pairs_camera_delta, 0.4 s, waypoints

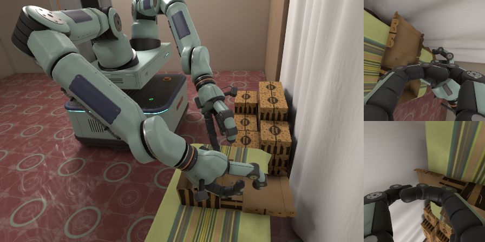R 161 170 596, 81 47 35, -57 48 67, 44, tips 0 -36 165, 15 -25 119, -15 86 180. L 126 60 654, 30 89 -35, 5 -38 -93, 46, tips 0 36 165, 15 25 119, -15 -89 178. Camera 723, -9 -87 -49

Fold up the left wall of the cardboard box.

R: position x=+1 y=+3 z=+2 rotation rx=-0.6 ry=+0.6 rz=-0.7 grip=+3 index index_x=+0 index_y=+0 index_z=+1 middle middle_x=+0 middle_y=+4 middle_z=-1 | L: position x=-4 y=+22 z=-15 rotation rx=-0.5 ry=+0.1 rz=-0.1 grip=+1 index index_x=+0 index_y=+0 index_z=+0 middle middle_x=+0 middle_y=-1 middle_z=-1
